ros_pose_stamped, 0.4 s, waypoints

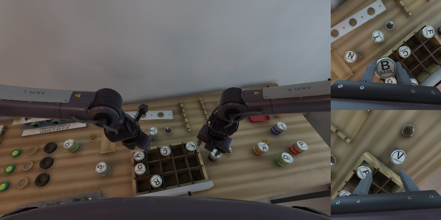R 366 -177 130, 0 0 -100, -57 -82 0, 66. L 381 82 179, 25 -18 -95, -57 -82 0, 45. Base. Head 0 55. Camera 128 -1 747, 57 0 -82, 0 -100 0
right_pose: {position: {x: 0.3656, y: -0.1772, z: 0.1299}, orientation: {x: -0.955, y: 0.297, z: 0.002, w: 0.002}}
right_gripper: {position: 0.0665}
left_pose: {position: {x: 0.3809, y: 0.0823, z: 0.1792}, orientation: {x: 0.944, y: -0.292, z: 0.149, w: 0.048}}
left_gripper: {position: 0.0445}
base: {forward: 0.0000, left: 0.0000, turn_left: 0.000}
head: {pan: -0.003, tilt: 0.958}

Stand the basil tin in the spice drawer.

right_pose: {position: {x: 0.3678, y: -0.2260, z: 0.1066}, orientation: {x: -0.955, y: 0.298, z: 0.002, w: 0.000}}
left_pose: {position: {x: 0.3637, y: 0.0562, z: 0.1592}, orientation: {x: 0.943, y: -0.293, z: 0.148, w: 0.048}}
left_gripper: {position: 0.0347}
base: {forward: 0.0001, left: -0.0002, turn_left: 0.000}
head: {pan: -0.004, tilt: 0.956}
